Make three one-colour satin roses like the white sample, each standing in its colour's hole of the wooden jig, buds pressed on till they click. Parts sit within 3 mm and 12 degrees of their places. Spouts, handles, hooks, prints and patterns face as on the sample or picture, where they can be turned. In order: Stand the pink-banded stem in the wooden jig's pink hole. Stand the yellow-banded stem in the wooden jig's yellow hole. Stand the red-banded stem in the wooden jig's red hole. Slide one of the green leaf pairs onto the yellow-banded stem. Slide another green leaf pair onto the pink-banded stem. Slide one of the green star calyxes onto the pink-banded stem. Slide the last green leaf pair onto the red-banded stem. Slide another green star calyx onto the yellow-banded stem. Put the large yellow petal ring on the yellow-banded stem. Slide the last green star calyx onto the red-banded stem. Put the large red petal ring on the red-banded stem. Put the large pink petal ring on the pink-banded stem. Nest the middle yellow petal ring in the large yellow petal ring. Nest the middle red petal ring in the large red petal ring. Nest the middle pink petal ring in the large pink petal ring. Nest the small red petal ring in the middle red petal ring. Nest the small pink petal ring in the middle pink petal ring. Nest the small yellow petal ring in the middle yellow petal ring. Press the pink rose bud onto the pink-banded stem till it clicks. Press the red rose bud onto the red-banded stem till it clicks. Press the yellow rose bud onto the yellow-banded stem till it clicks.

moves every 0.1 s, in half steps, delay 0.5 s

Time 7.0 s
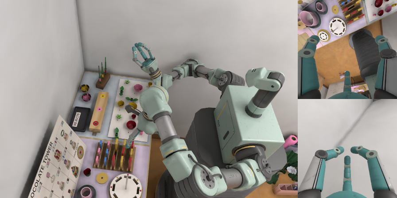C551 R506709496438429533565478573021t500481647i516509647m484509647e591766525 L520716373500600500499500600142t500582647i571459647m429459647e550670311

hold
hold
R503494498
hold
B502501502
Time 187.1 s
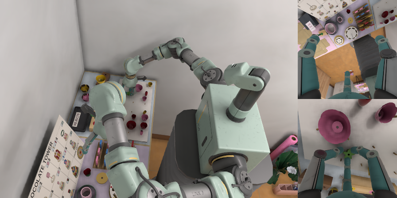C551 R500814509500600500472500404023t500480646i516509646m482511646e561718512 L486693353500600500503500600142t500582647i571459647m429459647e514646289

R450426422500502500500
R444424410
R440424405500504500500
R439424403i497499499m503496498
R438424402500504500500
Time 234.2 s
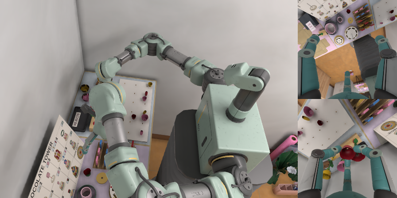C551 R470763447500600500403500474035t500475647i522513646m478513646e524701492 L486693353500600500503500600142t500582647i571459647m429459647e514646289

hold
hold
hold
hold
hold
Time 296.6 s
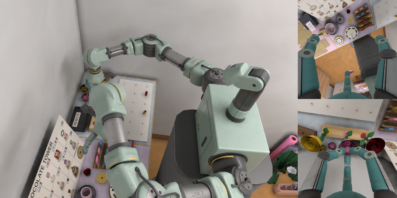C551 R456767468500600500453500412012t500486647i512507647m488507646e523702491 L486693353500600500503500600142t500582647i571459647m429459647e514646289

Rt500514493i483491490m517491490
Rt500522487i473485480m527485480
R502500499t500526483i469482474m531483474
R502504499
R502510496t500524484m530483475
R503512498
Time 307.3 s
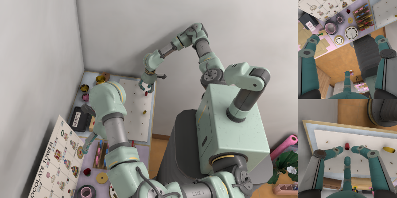C551 R527803509500600500453500412026t500479646i518510647m482511646e582701520 L486693353500600500503500600142t500582647i571459647m429459647e514646289

R502516499t500502499i496498498m504497498
R502510499t500502500i498499500m502499500
Rt500502500i497498499m503498499
Rt500500501i501500501m499500501
Rt500502499i497498499m503498499
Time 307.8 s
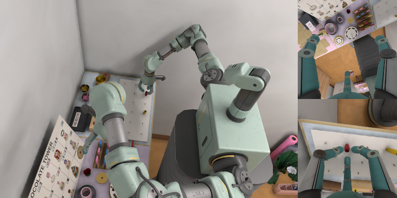C551 R527808509500600500453500412026t500479646i518510647m482511646e580703519 L486693353500600500503500600142t500582647i571459647m429459647e514646289

Rt500502501i499499501m501500501
Rt500504501i497498501m503499501
Rt500503501i497499501m503499501
Rt500505500i496498500m504498500
Rt500501500i499500500m505497500
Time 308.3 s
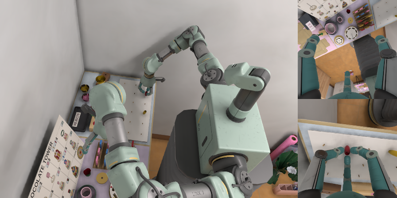C551 R527811509500600500453500412019t500482646i515509646m485508646e579705519 L486693353500600500503500600142t500582647i571459647m429459647e514646289

Rt500502499i497498499m502499499
Rt500504498i494497497m504497497
hold
Ri495497497
Rm504498498
hold
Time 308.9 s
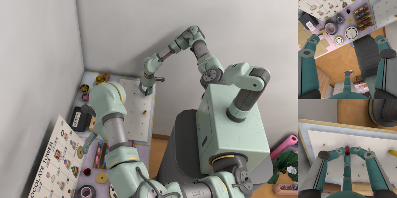C551 R527810509500600500453500412012t500485647i513507647m488507648e579704519 L486693353500600500503500600142t500582647i571459647m429459647e514646289

hold
R503494498
R503490498
R502484499
R502476499
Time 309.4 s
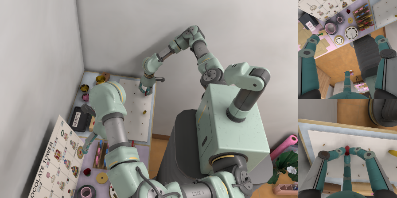C551 R527810509500600500453500412011t500486647i511507647m488506646e579705519 L486693353500600500503500600142t500582647i571459647m429459647e514646289

R500466497
R497456492
R484446482
R470440470
R452436451
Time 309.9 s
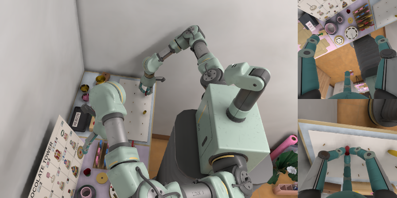C551 R527810509500600500453500412011t500486647i511507647m488506646e579704519 L486693353500600500503500600142t500582647i571459647m429459647e514646289

R435434439
R424432427t500504498i497496498m505499498e438508491
R419432423
R418434422
R418436422
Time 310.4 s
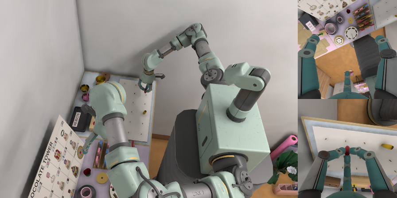C551 R524800507500600500453500412011t500486647i511507647m488506646e581701520 L486693353500600500503500600142t500582647i571459647m429459647e514646289

R418436419
R416434420
R416434420
R418434422
R416434420i495497498m503497498
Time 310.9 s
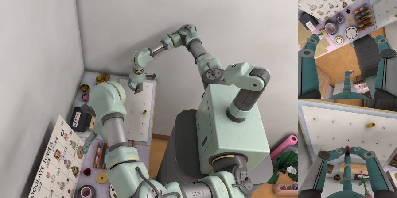C551 R508786492500600500453500412011t500486647i512507647m489507646e569702518 L486693353500600500503500600142t500582647i571459647m429459647e514646289

R418434422
R416434420
R419434420
R420436422
R426440426
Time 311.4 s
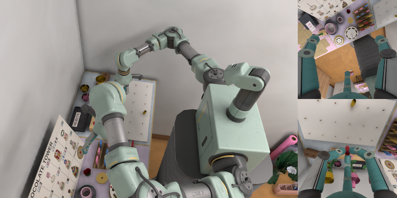C551 R489773475500600500453500412011t500486647i512506647m489507646e549703510 L486693353500600500503500600142t500582647i571459647m429459647e514646289

R434450434
R445460446
R462476461
R477488475
R492498489
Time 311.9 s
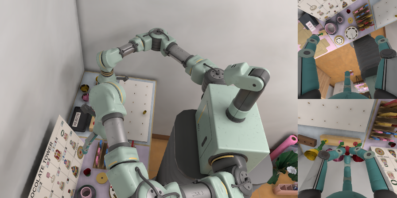C551 R471759458501600500453500412011t500486647i512507647m488507646e529697497 L486693353500600500503500600142t500582647i571459647m429459647e514646289

R499500496
hold
R503500498
hold
hold
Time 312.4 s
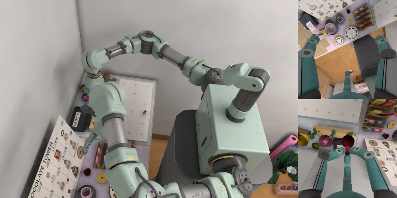C551 R459752447501600500453500412011t500486647i512507647m488507646e518693486 L486693353500600500503500600142t500582647i571459647m429459647e514646289

hold
hold
hold
hold
R504496499
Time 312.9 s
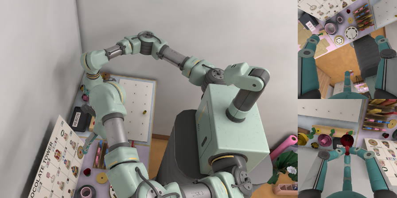C551 R458752446500600500453500412011t500486647i512507647m488507646e517694485 L486693353500600500503500600142t500582647i571459647m429459647e514646289

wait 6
R503502500
R503508500m504499498
R503526500
R502540499
R502550499
R502550499
R502540499
R503530498
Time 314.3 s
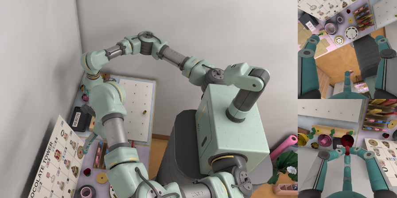C551 R458753447500600500453500412011t500486647i512507647m488507646e518694486 L486693353500600500503500600142t500582647i571459647m429459647e514646289

R502522499
R503518498
R502514499i495497497m503498499
R500508497
hold
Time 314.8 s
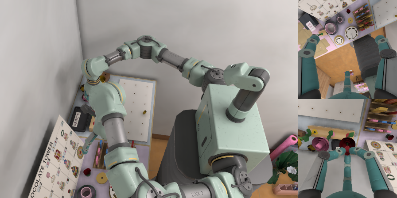C551 R458763447500600500453500412011t500486647i512507647m489507646e518700485 L486693353500600500503500600142t500582647i571459647m429459647e514646289

hold
hold
Rt500506497i493495496m507496497
Rt500514493i483490489m517491490
R503498498t500522487i473484480m526485481
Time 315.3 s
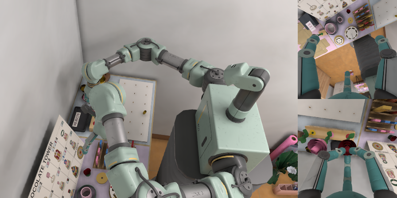C551 R458768447500600500453500412011t500486647i512507647m488507647e518703485 L486693353500600500503500600142t500582647i571459647m429459647e514646289

R503502498t500523486i472484478m527484479
R503506498t500518489i477486483m522487484
R503510498
R503512500t500519489i476485482m524487483
R503516500t500522487i473484479m527485480
